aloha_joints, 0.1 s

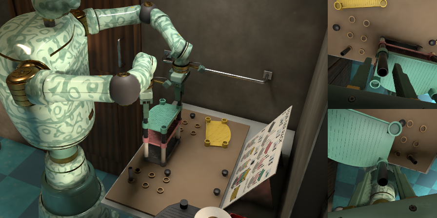R joints 102 11 -105 106 121 -90 106, 369 4 272, 0 -1 -100, 24 -97 1, 40. L joints 98 30 -103 92 121 -95 73, 494 143 271, 1 0 -100, -28 -96 -1, 40. Torso joints 415. Base. Camera 552 -1130 1114, -8 81 -59, 99 11 2
[1.714, 0.531, -1.792, 1.605, 2.119, -1.658, 1.281, 0.36, 1.783, 0.192, -1.833, 1.849, 2.106, -1.572, 1.854, 0.36, 0.415, 0.000, 0.000, 0.000]

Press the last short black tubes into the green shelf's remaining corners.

[1.776, 0.559, -1.784, 1.632, 2.187, -1.706, 1.292, 0.36, 1.849, 0.225, -1.814, 1.887, 2.177, -1.593, 1.868, 0.36, 0.415, 0.000, 0.000, 0.000]
